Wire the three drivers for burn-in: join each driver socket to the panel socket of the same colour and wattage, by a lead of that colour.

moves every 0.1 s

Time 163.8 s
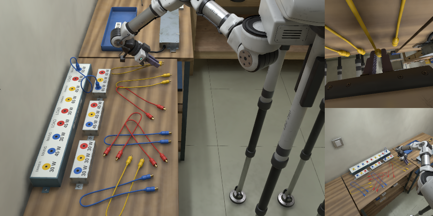C543 R493736577569572509484503599013e527644563

R476471486480507520500
R473477484479508522500
R471481483478508524500
R469483482479507525500
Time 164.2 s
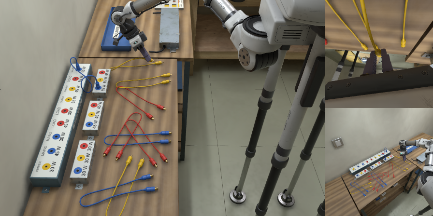C543 R483725570545587481489526596013e538639568

R467486482481507526500
R465489481483507527500
R461491481487507529500
R459493482492506531500
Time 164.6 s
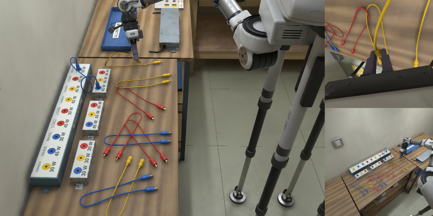C543 R469720563508590458484543589013e549641574

R457495482499506532500
R457497484504507532500
R456497485510508531500e516497504
R456499486513508529500
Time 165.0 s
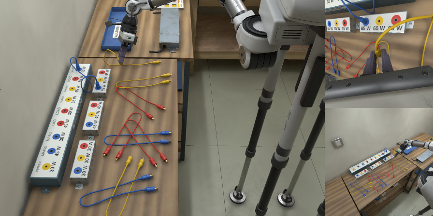C543 R451718557466587463476530592013e558642577

R458501485515507526500
R461506484514506523500e471459476
R466512486511505518500e457452465
R472519490508504511500e452467465
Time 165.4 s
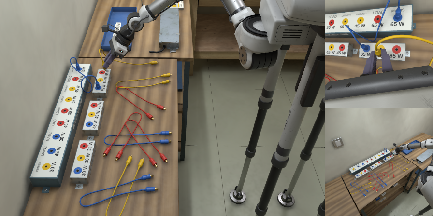C543 R435720551437576482478505598013e548629569

R481519494505502505500e464486476
R490512497e481496488
Re494498496
R501500500500500500500
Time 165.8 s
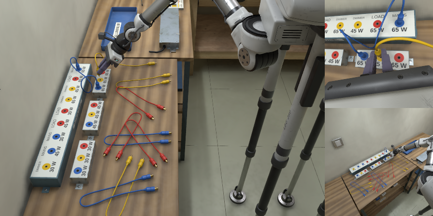C543 R430725550434574487480500598013e539625563

R501500500
hold
hold
hold
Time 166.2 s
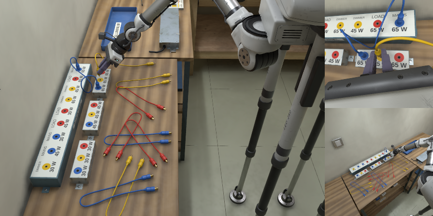C543 R430725550434574487480500598013e539626563

hold
hold
hold
hold
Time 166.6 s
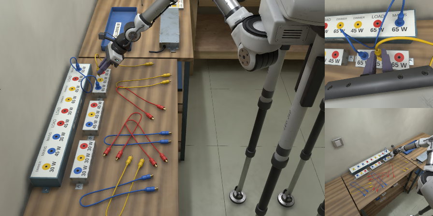C543 R430725550434574487480500598013e539626563

hold
hold
hold
hold
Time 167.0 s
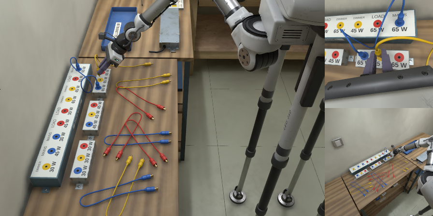C543 R430725550434574487480500598013e539626563

hold
hold
hold
hold
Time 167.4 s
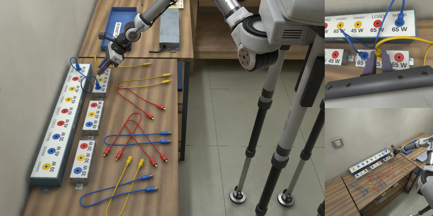C543 R430725550434574487480500598013e539626563

hold
hold
hold
hold
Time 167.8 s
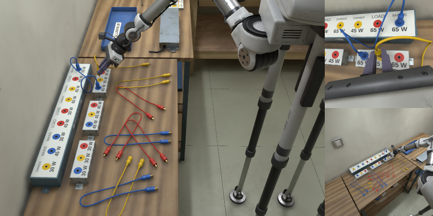C543 R430725550434574487480500598013e539626563

hold
hold
hold
hold
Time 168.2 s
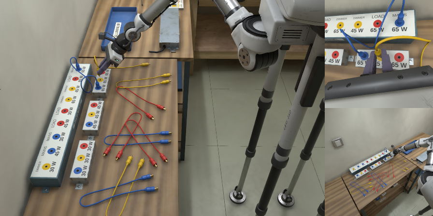C543 R430725550434574487480500598013e539626563

hold
hold
hold
R500506500
R501511500
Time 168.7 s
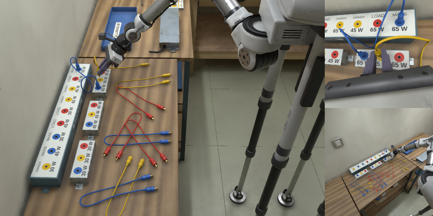C543 R430727550434574487480500598013e539626563

R501513500
R500509500
R500507499
R500506500
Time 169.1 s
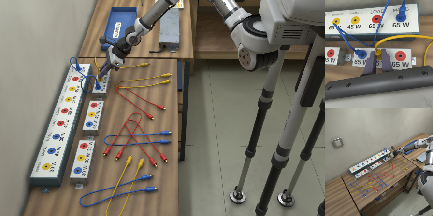C543 R430730550434574487480500598013e537628563

R500506500
R500506500
hold
hold
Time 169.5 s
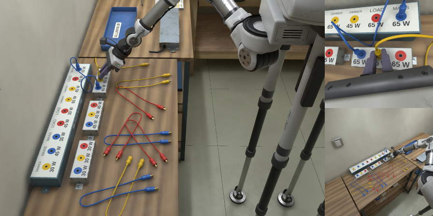C543 R431731550433573487480500598013e536628563

hold
R500506500
R500509500
R500512500
R500515500
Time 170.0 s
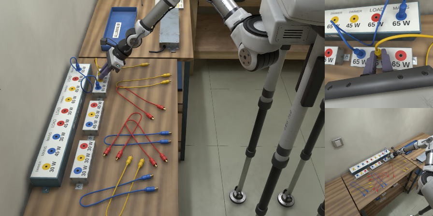C543 R431732550433573487480499598013e536629563

R500517500
R500519500
R500518500
R500521500
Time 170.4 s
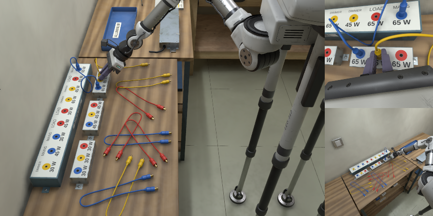C543 R431733550432572487480499598013e535630563

hold
hold
R500515500
R500509500
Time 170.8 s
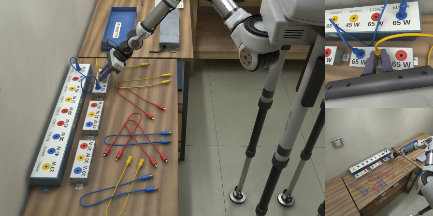C543 R430733550431571487480499598013e535630563

R500504500
R500500500
R500499500
hold
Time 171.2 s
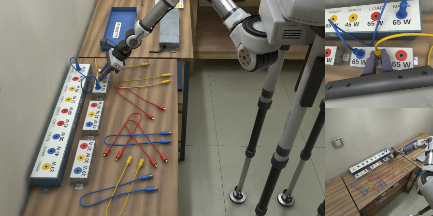C543 R430733550433573487480500598013e535629563

hold
R501499500499500500515
hold
R501499500500500500500
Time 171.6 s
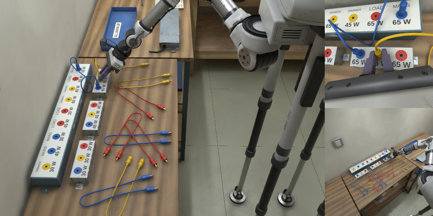C543 R430733550433573486480500598023e536629563

hold
hold
hold
hold
hold
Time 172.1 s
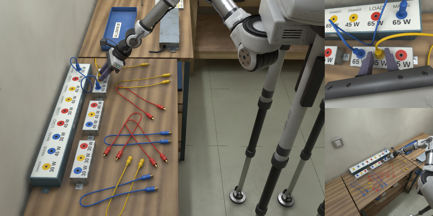C543 R431733550433573486480500598028e536629563

R508490502
R517481505499500499500
R524473508496498494500
R525472509491496488500
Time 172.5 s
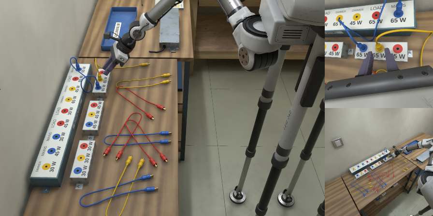C543 R438725552438576483479504598028e544627566

R523474512487494483500
R521477512485492479500
R520480513485492475500
R521484515487492473500
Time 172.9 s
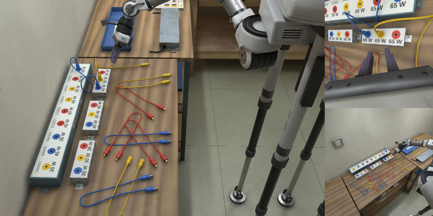C543 R446717556460585465475527593028e553636574

R522494518491493472500
R523504521496493471500
R523512522503493471500
R521516521508494472500
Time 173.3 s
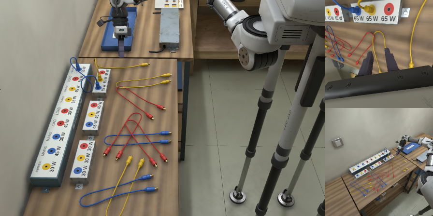C543 R456717565503591458481542589028e540640570

R519518520514494473500
R517518519517494474500
R516517519520494476500
R516516520521494478500e468511479
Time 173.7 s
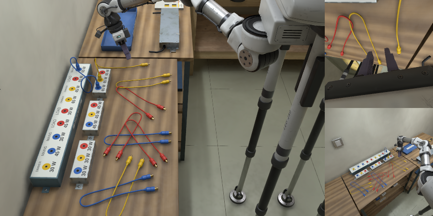C543 R463724573537591481486526596028e525643562

R516516522522493479500e473518483
R516517522522493480500e476523486
R517519523519495483500
R516519523514496487500
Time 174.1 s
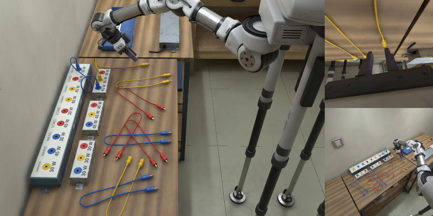C543 R470731582560580507483504598028e516651556

R511513516508497493500
hold
hold
R500500500
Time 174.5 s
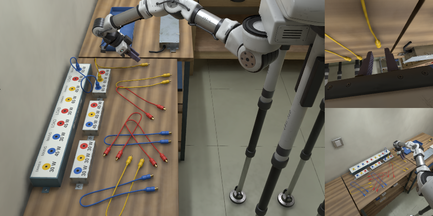C543 R472733585563577512481500598028e514653555

hold
hold
R509508501e508503509
R516516502e514506515
R517521503
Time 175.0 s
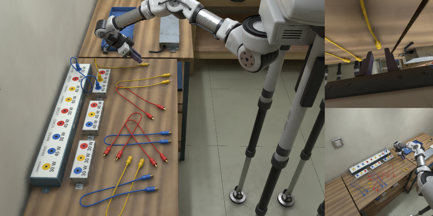C543 R474735585563577512481500598028e517654558

R511519502
R507518501
R504514501
R501509500
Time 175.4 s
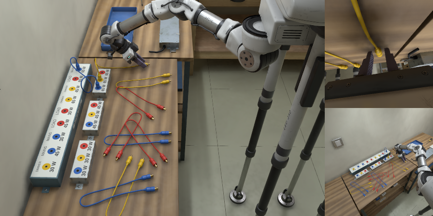C543 R478743586563577512481500598028e519657560

R500503500
hold
hold
R500502500500500500472
hold
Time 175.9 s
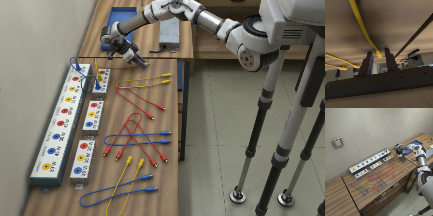C543 R478744586563577512481500598028e519658560

hold
hold
hold
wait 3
R497490496
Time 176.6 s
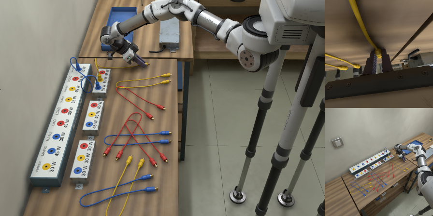C543 R478744586563577512481500598013e519658560

R494476492499501501500
R488463486495502504500
R483458480489502508500
R476456473483503513500
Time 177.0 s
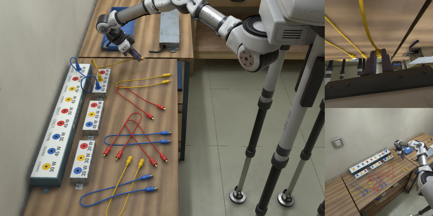C543 R473729579557582503482508598013e521650560

R472455468479504517500
R470456465477505519500
R469458464477504521500
R468459464477504522500
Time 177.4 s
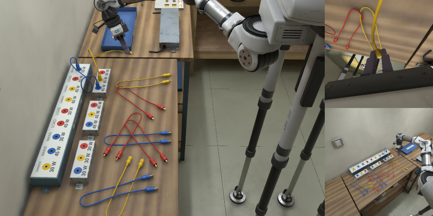C543 R460711565532591474482532593013e527642563

R467459464478504523500
R465459463480504524500
R462461461483504525500
R458466458487504527500
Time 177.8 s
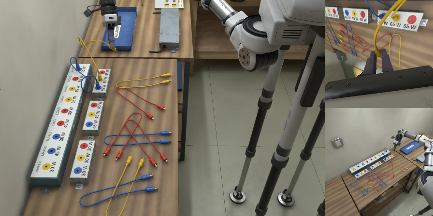C543 R446695550500587451472547584013e534640567

R454475455491504528500
R451488454497504528500
R449500454501504527500
R449512455505505526500
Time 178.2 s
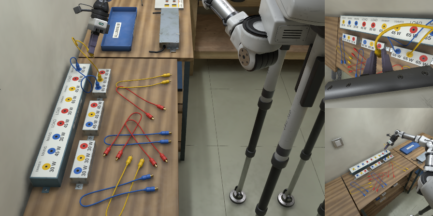C543 R426691532466579449460537584013e536640568

R451522458508505525500
R456531462511506523500
R460538466512506521500
R469545472511505518500e473484474
